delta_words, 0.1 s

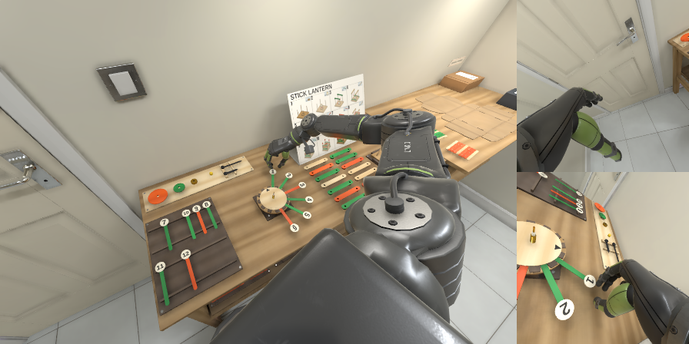R 73 575 557, -6 100 0, -100 -6 3, 19, tips 15 30 124, 25 64 126, 7 63 125, -10 41 66, -22 39 60. L -571 263 -174, 0 100 0, 66 0 -75, 96, tips 15 12 123, 21 -106 124, 4 -106 125, -13 -107 122, -28 -104 102. Base. Head -41 48. Camera 607, 0 74 67, 100 0 0

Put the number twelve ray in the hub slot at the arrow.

R left 1 up 17 near 1 tipaway 0 open 1t499500500i499499499m500500500l500500500 L right 0 tipaway 0 B500500500
